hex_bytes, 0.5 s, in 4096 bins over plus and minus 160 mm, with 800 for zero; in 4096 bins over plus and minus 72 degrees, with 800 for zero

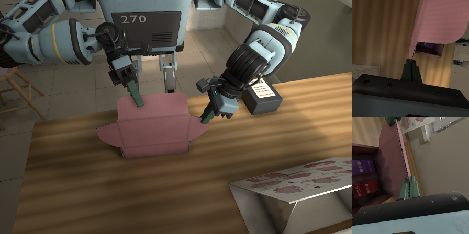R -88 444 420, 44 51 -74, 7 -84 -54, 2. L 105 494 408, -34 94 -4, -13 -1 99, 2. Base. Camera 683, 3 77 64, 100 -3 0

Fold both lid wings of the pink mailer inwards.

7E16ED8474B38046D4FFA800800800800800800FFF800800800
